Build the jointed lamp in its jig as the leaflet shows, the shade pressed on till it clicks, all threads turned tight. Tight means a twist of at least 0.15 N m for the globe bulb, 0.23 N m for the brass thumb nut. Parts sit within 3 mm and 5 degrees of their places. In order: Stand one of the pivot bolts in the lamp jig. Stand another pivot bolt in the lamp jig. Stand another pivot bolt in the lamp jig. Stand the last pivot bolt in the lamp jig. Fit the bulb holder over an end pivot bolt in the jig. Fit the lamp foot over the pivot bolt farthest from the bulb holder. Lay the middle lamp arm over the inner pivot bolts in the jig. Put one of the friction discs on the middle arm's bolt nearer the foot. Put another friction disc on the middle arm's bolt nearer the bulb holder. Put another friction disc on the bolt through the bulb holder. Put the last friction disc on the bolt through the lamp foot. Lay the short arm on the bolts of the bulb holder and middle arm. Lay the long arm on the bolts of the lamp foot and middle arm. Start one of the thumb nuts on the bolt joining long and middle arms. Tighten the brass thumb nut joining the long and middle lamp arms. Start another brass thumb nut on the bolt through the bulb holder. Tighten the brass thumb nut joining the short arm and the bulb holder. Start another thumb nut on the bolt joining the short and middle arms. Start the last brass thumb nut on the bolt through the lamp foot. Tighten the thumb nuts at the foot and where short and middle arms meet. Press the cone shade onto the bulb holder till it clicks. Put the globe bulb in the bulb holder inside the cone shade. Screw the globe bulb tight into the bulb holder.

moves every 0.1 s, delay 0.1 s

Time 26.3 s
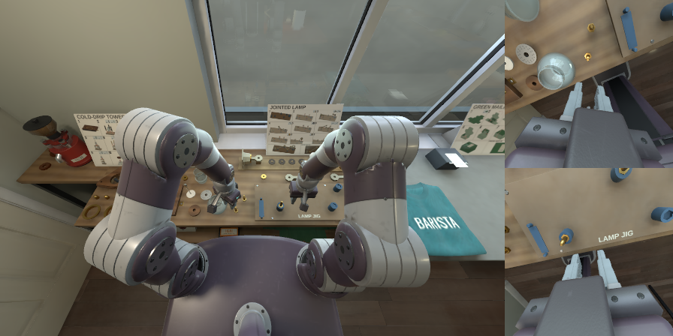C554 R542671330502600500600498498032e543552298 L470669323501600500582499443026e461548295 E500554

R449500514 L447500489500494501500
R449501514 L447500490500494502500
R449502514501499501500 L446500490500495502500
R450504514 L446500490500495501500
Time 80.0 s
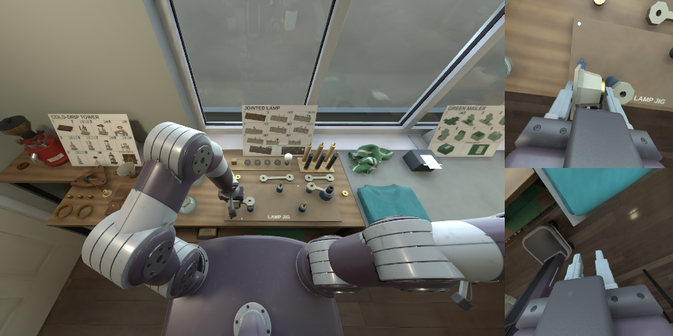C554 R641672265500600500594500465026e597561264 L479679334502598519600498498053e467557300 E500554

L496494512
L497497509
L498498503
hold
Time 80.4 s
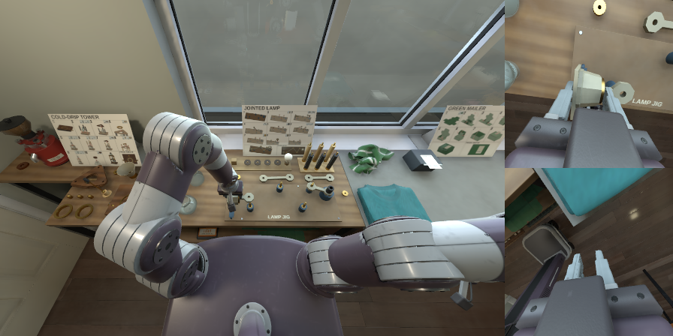C554 R641672265500600500594500465026e597561263 L478677338501598518600499498053e467556302 E500554

hold
hold
hold
L500499500
hold
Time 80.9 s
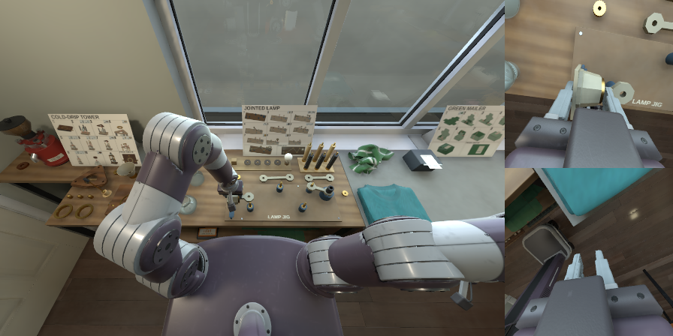C554 R641672265500600500594500465026e597561264 L478677338501598519600499498053e467556302 E500554

hold
hold
L501499494
L503501490501501500500
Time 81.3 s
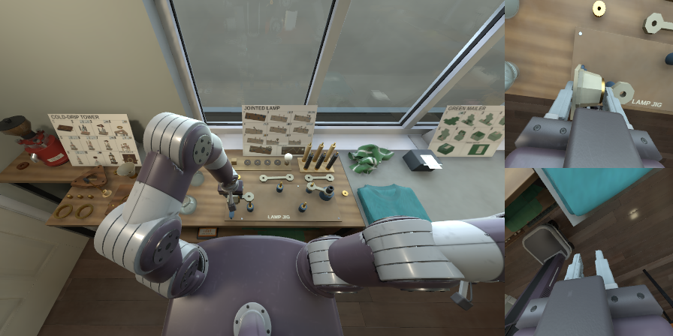C554 R641672265500600500594500465026e597561263 L479677337501598519600499499053e467556302 E500554

L503504489
L503507490
L501508494500501500500
L499510497
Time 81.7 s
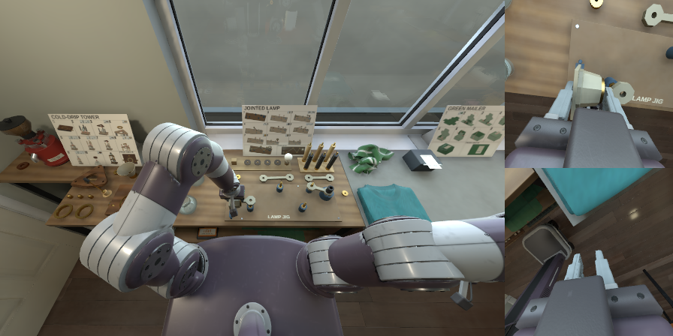C554 R641672265500600501594500465026e597561264 L481679335504598520600497497054e467558299 E500554

L497509499
hold
L497505499499500504500
hold
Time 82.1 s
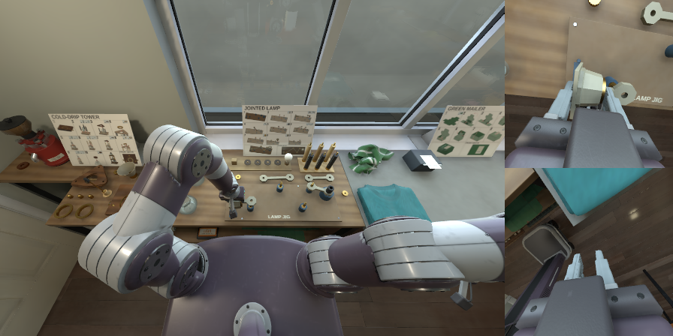C554 R641672265500600501594500465026e598561264 L481680334505598521600495497055e467559299 E500554

hold
L497505500
L497507500
L497509500
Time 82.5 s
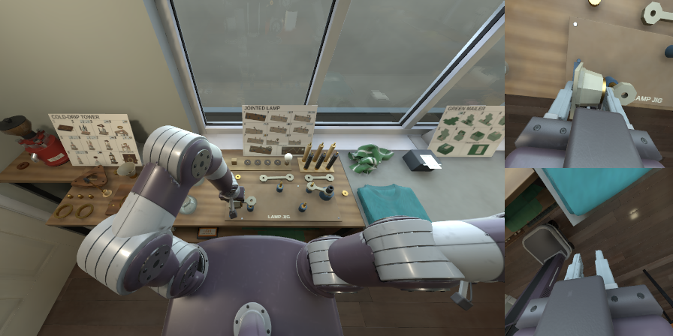C554 R641672265500600501594500465026e598561264 L481681334505598521600495497055e467560299 E500554

L497510500
L497510500499501505500
L497510500
L496511500
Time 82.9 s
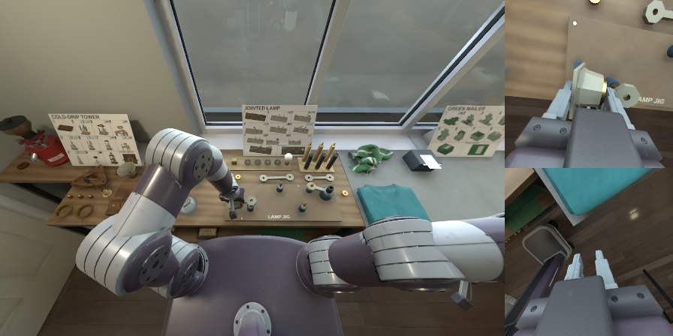C554 R641672265500600501594500465026e598561264 L481683335506598521600495496058e467561299 E500554

L499499501500500501500
L499498500
hold
hold
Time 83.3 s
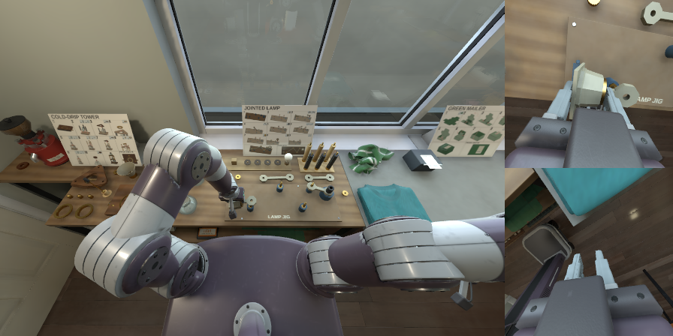C554 R641672265500600500594500465026e597561264 L481682334507598521600494497056e466561298 E500554

hold
hold
hold
L499497500
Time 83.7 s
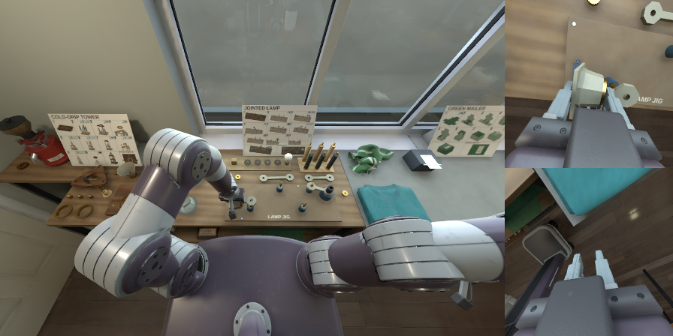C554 R641672265500600500594500465026e597561264 L481682334506597521600494497056e466561298 E500554

L499493500
L500490502
L501491503500500500490
L503494506500500500490
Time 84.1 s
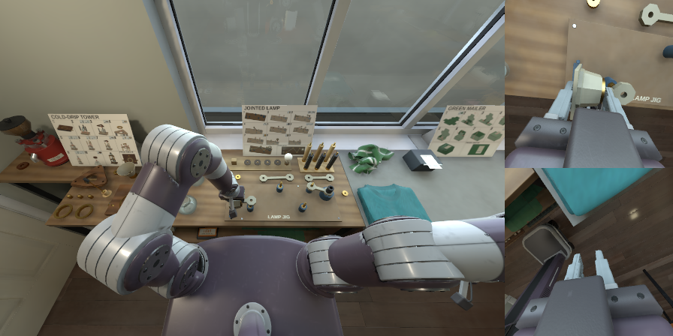C554 R641672265500600500594500465026e597561264 L481679335505598521600495496054e467558298 E500554

L505497508500500500490
L504498506500500500490
hold
hold
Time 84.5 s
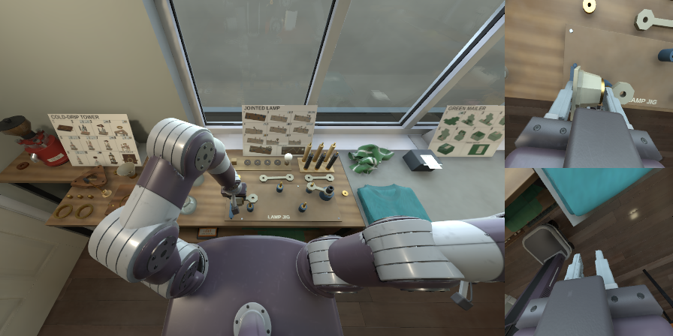C554 R641672265500600500594500465026e597561263 L483678337505598521600496496054e468557300 E500554

hold
hold
hold
L496498496501500501500
L493498493502501502500
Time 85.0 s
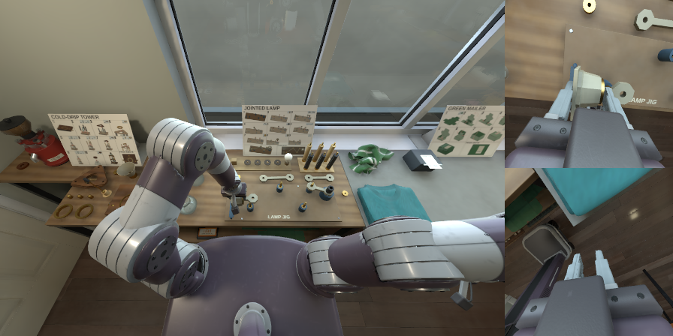C554 R641672265500600500594500465026e597561264 L483678337505598521600496496054e468558299 E500554

L492501491502501502500
L492504492502501502500
L495507496
L497509498
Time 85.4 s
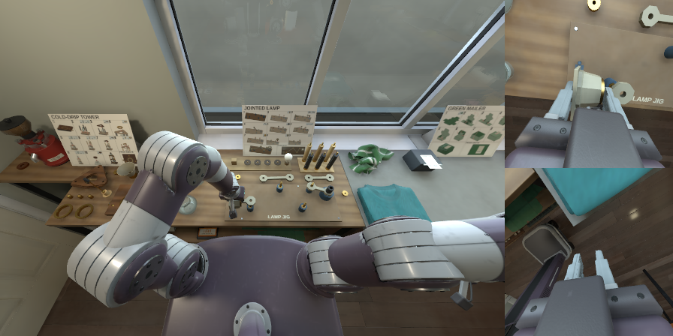C554 R641672265500600500594500465026e597561264 L480679335504597524600497495054e465560293 E500554

L497509498
hold
hold
hold
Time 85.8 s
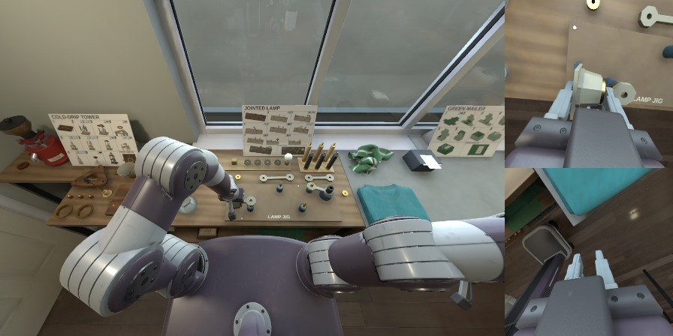C554 R641672265500600501594500465026e598561264 L480680334506597525600495495054e465561293 E500554

L497506499
L497508499499500505500
L497510499
L497511499
L496511499
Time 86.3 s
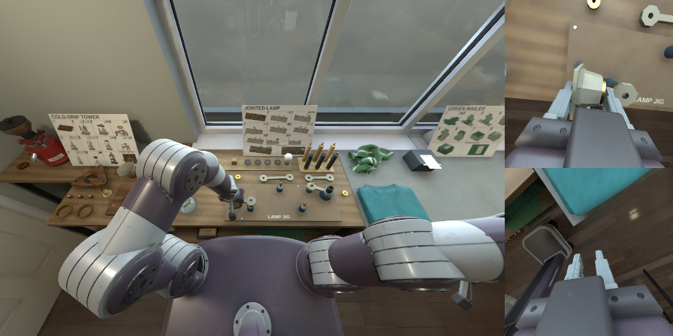C554 R641672265500600501594500465026e598561264 L480681335505597525600496495056e465563293 E500554

L496512500498500506500
L497512500
L499499501500500500500
hold
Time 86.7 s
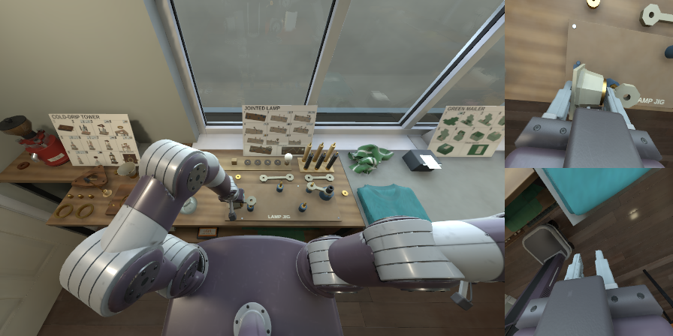C554 R641672265500600501594500465026e598562264 L480683335507597525600494496057e465563294 E500554

hold
hold
hold
hold
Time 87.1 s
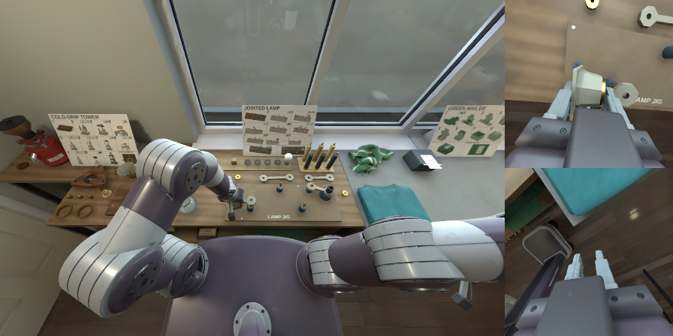C554 R641672265500600500594500465026e597561264 L480682335508596525600493495056e464562294 E500554

hold
hold
L499497500
L499494500
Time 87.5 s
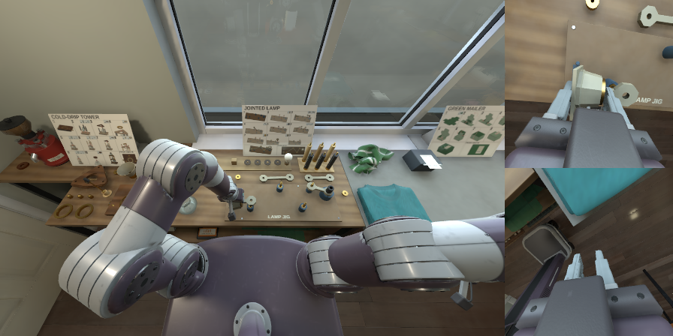C554 R641672265500600500594500465026e597561264 L480682334507597525600494495056e465562293 E500554

L500491502
L501492503
L503494507
L504498508
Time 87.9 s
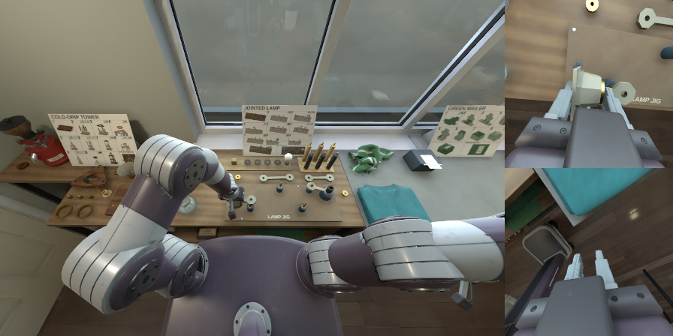C554 R641672265500600500594500465026e597561264 L481679335506597525600495495054e466559295 E500554

L503499506
hold
L500498500
hold
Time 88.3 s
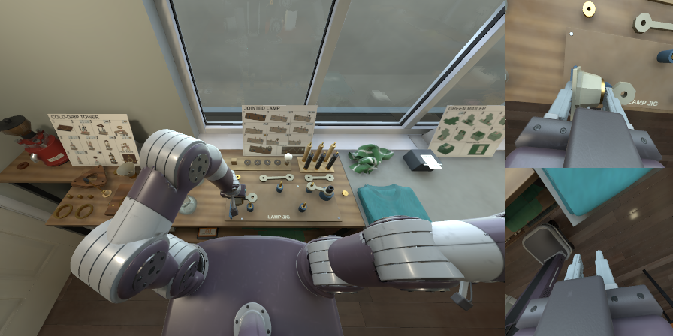C554 R641672265500600500594500465026e597561264 L482679337506597525600495495054e466560296 E500554

L499498499
L496498496500500502500
L494497493501501504500
L493497491501501505500
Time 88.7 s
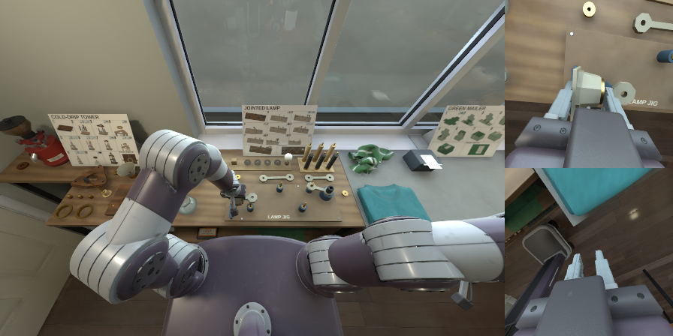C554 R641672265500600500594500465026e597561263 L481678336504597525600497495054e466560293 E500554

L493497491500501504500
L495498494500501502500
hold
hold
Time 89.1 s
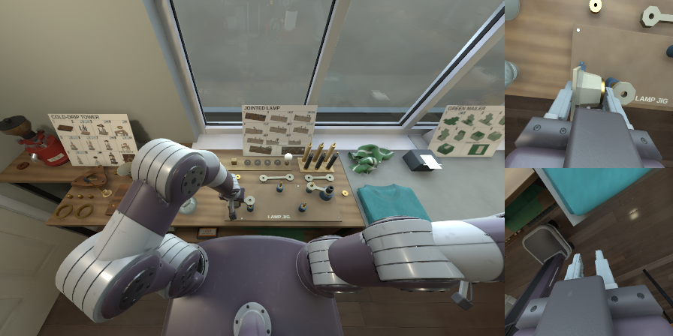C554 R641672265500600500594500465026e597561264 L479678334500597526600502494054e465560290 E500554

hold
L500501499499500500500
L500502498
L500503499
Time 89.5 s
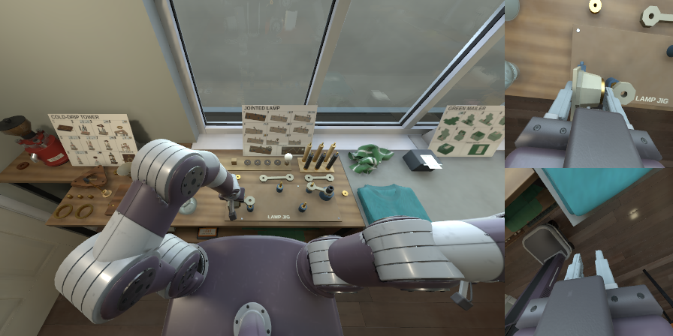C554 R641672265500600500594500465026e597561264 L480678334500597525600502494054e466560291 E500554

L499503500
L499503499
L499502500
L499503500
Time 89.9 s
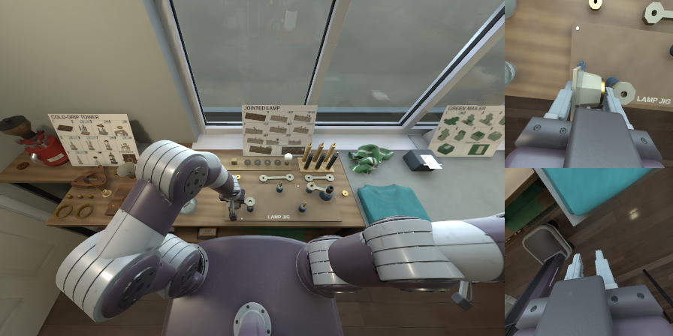C554 R641672265500600500594500465026e597561264 L480680334500597525600502493054e466562291 E500554

L499503500
hold
hold
L499499499
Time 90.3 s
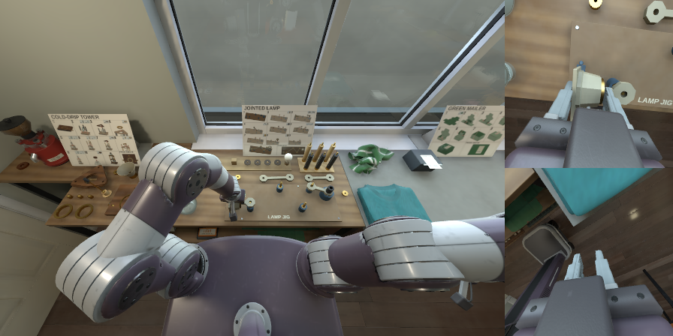C554 R641672265500600500594500465026e597561264 L480681334500597525600502494054e466563291 E500554

hold
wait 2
L499500499
L498501499
L499501499501500500500
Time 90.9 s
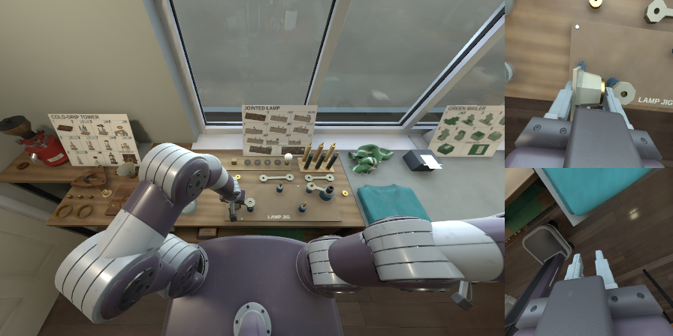C554 R641672265500600500594500465026e597561264 L480682333500597525600502493054e466564291 E500554

L499501500
L499501500
L499503499
L499504500
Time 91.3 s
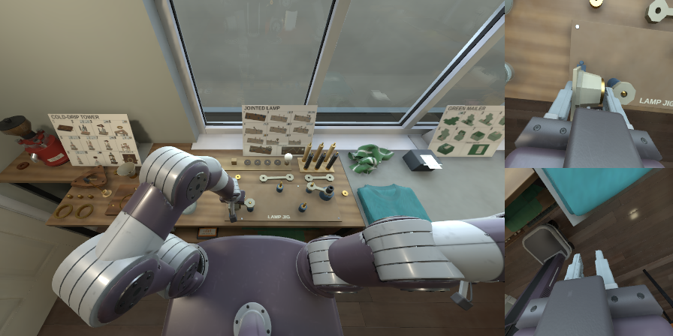C554 R641672265500600500594500465026e597561264 L480683333499597525600502494054e466565291 E500554

L499504500
L499504499
L499503499
L499504499
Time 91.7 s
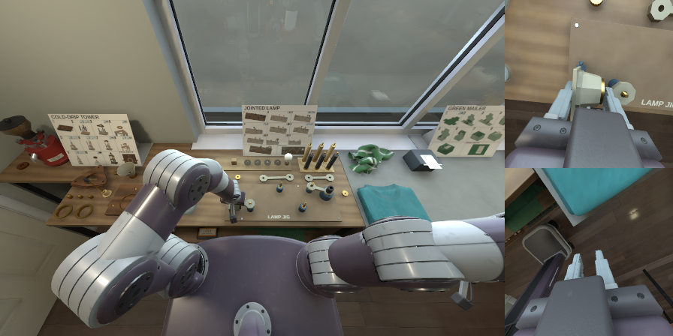C554 R641672265500600500594500465026e597561264 L479686333499597525600502493054e466567291 E500554

L499504500
L499504500
L499504499
L499504499
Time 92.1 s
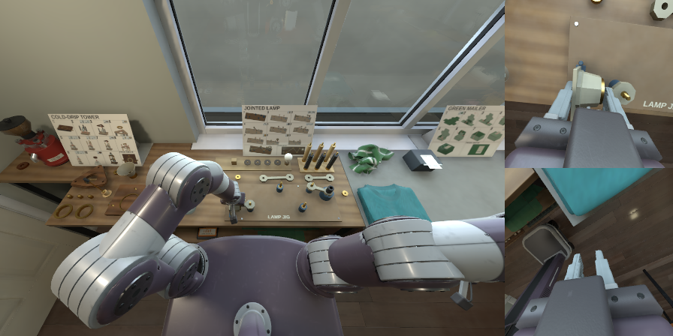C554 R641672265500600500594500465026e597561264 L479688333499597526600502494054e466570291 E500554

L499503499
L499503499
hold
L499500500
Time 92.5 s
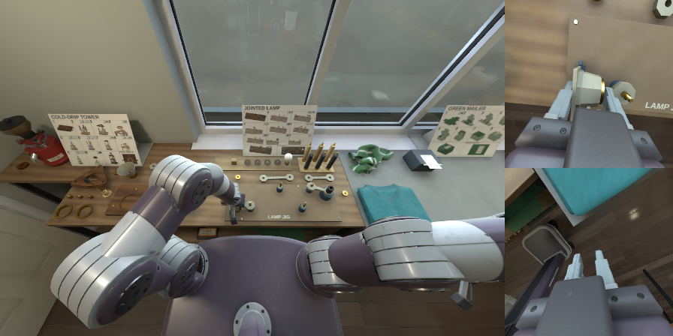C554 R641672265500600500594500465026e597561264 L480690333500597526600502493054e466571291 E500554

hold
hold
L499500500500500501514
hold
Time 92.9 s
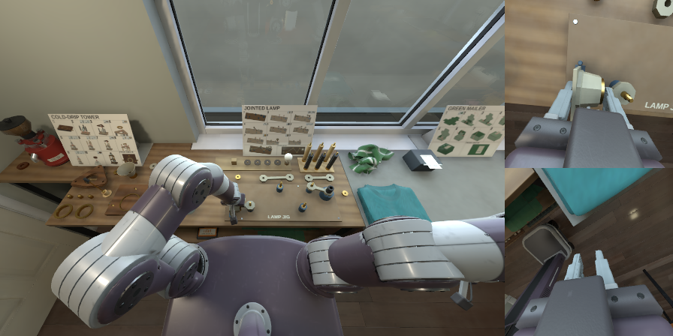C554 R641672265500600500594500465026e597561264 L480690334500597525600502493066e466571292 E500554

hold
hold
R498499501500500500510 L499499500
R493499506500497500500 L499493499
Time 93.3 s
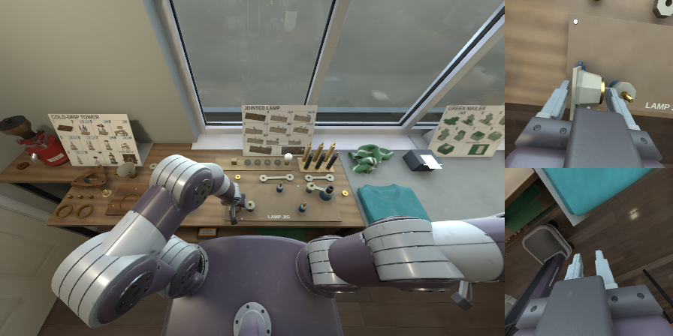C554 R641672265500600500594500465034e597561264 L480690334499597525600502493068e466571292 E500554

R487499513500494500500 L499485499
R478499523500489500500 L497476500498500500500
R470499532500485500500 L494469500496500500500
R465499537500483500500 L484469502493500500500
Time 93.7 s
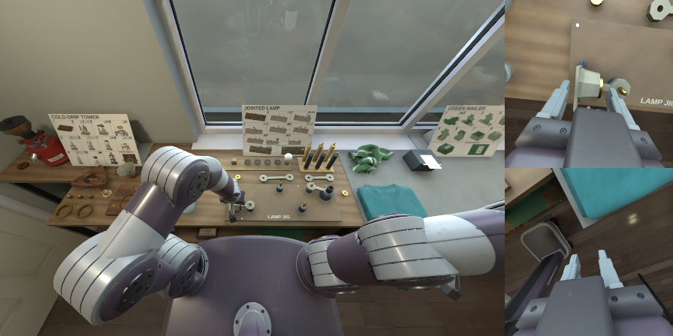C554 R633672274500600500598500480036e593558269 L479680333499597523600502493068e466561293 E500554

R464498538501483500500 L472471503491500500500
R463499539501482500500 L462479505490500500500
R463499539500482500500 L457488506489499501500e477485524
R462499539500482501500 L457495506490499500500
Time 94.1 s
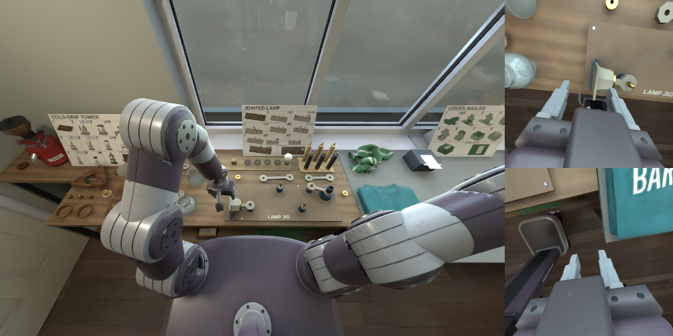C554 R617672290501600499600499506036e584555277 L464671335499599510600502493068e459548304 E500554

R462498539501482501500 L461498505492500500500
R462499539501481501500 L471504503494500501500
R462499539501481501500 L483508501496500501500
R462500539501482501500 L492506501
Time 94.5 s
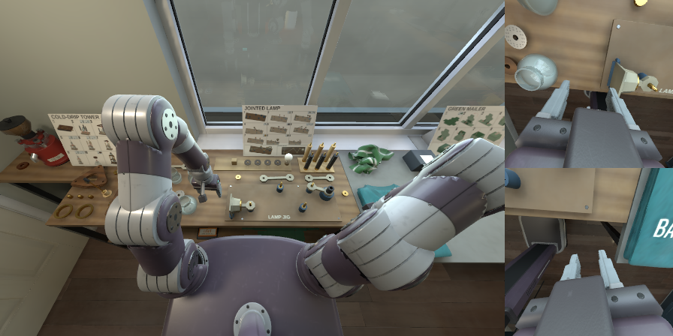C554 R602672307501600499595499532036e576554287 L452673337499600501600501493068e452550309 E500554

R463500540501482501500
R463499539501481501500 L499500499
R463499539502481501500
R462499539501482501500
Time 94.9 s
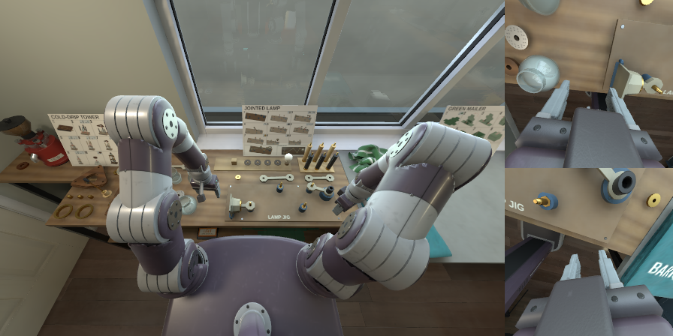C554 R586672323501600500582499557036e567554296 L452673337499600500600501493068e452551309 E500554

R462499539501482501500
R463500540501482501500
R463501540501481502500
R463502539501481502500
